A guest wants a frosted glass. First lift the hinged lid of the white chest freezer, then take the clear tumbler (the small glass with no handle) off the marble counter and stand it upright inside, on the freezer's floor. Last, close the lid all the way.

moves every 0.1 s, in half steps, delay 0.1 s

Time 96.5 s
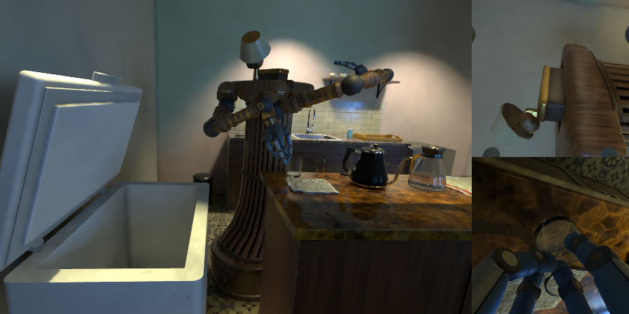C512 R563567577538591486586460469000t500496675i532504689m500515683r474502689e466540654 L671451720423498563549562562195t500610679i610500679m500390679r390500679e648473611

R517480497506500518500
R518476499506500518500
R518478499506500518500
R517482497507500519500
R519484496507500519500
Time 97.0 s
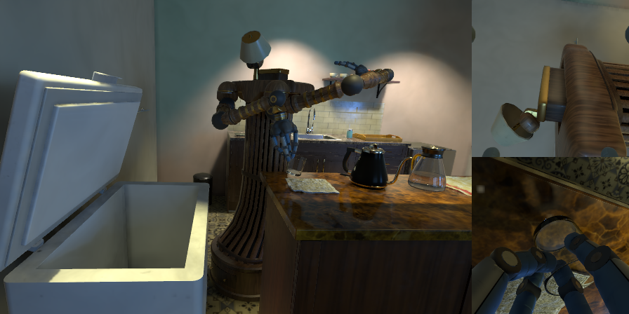C512 R567562575522597493591477467000t500496675i532504689m500515683r474502689e481527650 L671451720423498563549562562195t500610679i610500679m500390679r390500679e648473611

R519484496506500518500
R519484496506500518500
R515488498504500514500
R510490501502500511500
R504494502500500507500
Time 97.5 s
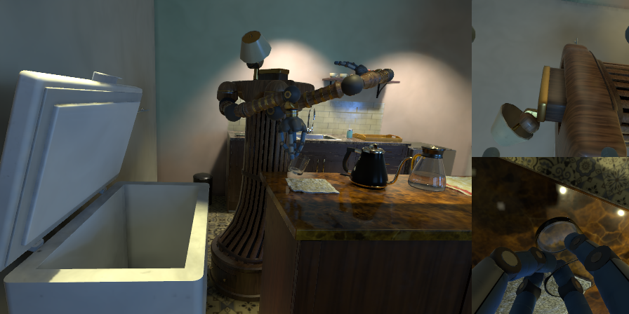C512 R571560574508600498594492466000t500496675i532504689m500515683r474502689e497516650 L672451720423498563549562562195t500610679i610500679m500390679r390500679e648473611

hold
hold
hold
hold
R499488503
